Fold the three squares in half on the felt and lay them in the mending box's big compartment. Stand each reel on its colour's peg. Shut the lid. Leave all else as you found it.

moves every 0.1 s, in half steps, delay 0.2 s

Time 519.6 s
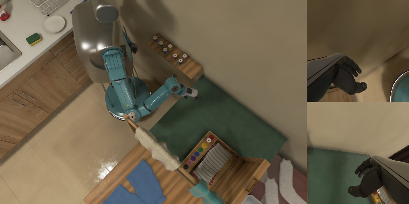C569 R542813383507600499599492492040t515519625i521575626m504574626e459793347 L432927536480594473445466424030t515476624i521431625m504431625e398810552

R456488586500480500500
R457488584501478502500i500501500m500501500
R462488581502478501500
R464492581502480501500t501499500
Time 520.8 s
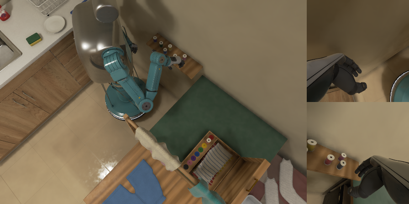C569 R521808434507600502594493535043t515517625i521576626m504576626e475802370 L432927536480594473445466424030t515476624i521431625m504431625e398810552

R502514571500488500500
R504516569500488500500
R508518569500488500500
R510518563502490501500
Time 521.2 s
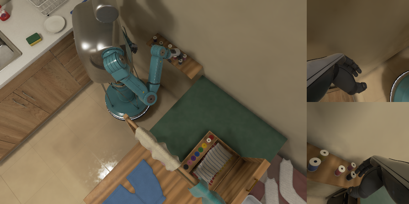C569 R521810450506600502590493542044t515517625i521576626m504576626e479805382 L432927536480594473445466424030t515476624i521431625m504431625e398810552

R506512539502494499500
hold
R498500501
hold
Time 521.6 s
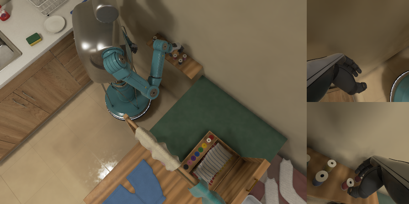C569 R523813460506600503588493547044t515517625i521576626m504576626e481805388 L432927536480594473445466424030t515476624i521431625m504431625e398810552

R500502500
R500510500
R500518500
R500522500
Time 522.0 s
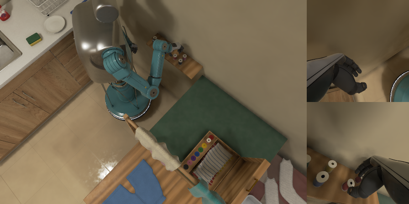C569 R523814460506600503588493547044t515517625i521576626m504576626e480806388 L432927536480594473445466424030t515476624i521431625m504431625e398810552

R500522500
R501524498
R501522498
R500522500
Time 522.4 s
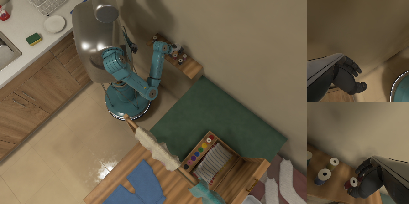C569 R523818461506600503588493547044t515517625i521576626m504576626e478807386 L432927536480594473445466424030t515476624i521431625m504431625e398810552

R500520500
R500514500
hold
hold
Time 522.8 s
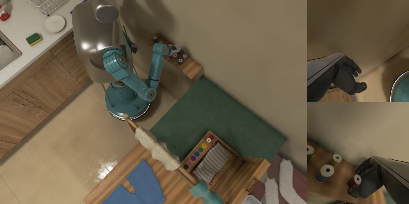C569 R523823460506600503588493547044t515517625i521576626m504576626e476808385 L432927536480594473445466424030t515476624i521431625m504431625e398810552

Rt500503500i500496500m500496500
Rt500506500i500494500m500494500
Ri500493500m500494500
Rt500505500i500493500m500494500
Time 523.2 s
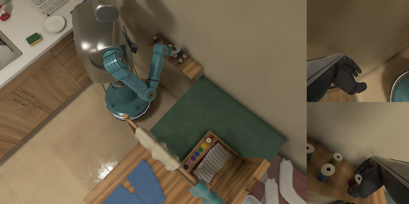C569 R523823460506600503588493547038t515520625i521573626m504572626e476808385 L432927536480594473445466424030t515476624i521431625m504431625e398810552

Rt500505500i500493500m500494500
Ri500493500m500494500
Rt500505500i500493500m500494500
Rt500505500i500493500m500494500
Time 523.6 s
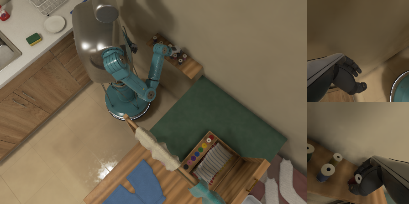C569 R523823460506600503588493547024t515526625i521565626m504565626e476808385 L432927536480594473445466424030t515476624i521431625m504431625e398810552

Rt500500499i500499499m500496499
Rt500506498i500496498m500498498
Rt501511497i499494497m500498498
Rt501513497i499493498
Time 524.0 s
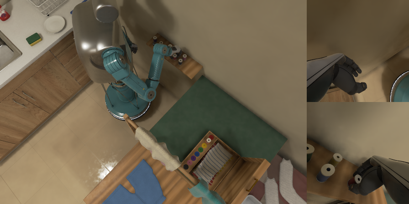C569 R523823460506600503588493547021t515525624i521562625m504562625e476808385 L432927536480594473445466424030t515476624i521431625m504431625e398810552

Rm500497499
Rt501511498
hold
hold
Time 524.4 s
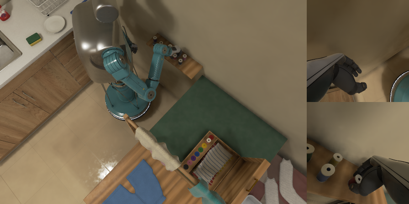C569 R523823460506600503588493547020t515527624i521562626m504562625e476808385 L432927536480594473445466424030t515476624i521431625m504431625e398810552

hold
R500488500
R500474500
R498468499
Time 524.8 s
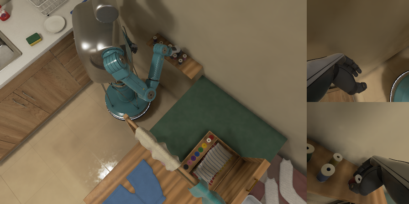C569 R523822460506600503588493547020t515527624i521562626m504562625e476808385 L432927536480594473445466424030t515476624i521431625m504431625e398810552

R499470498e520490503
R500466492500502500500e520488501
R500464485499504502500
R501466480499504502500
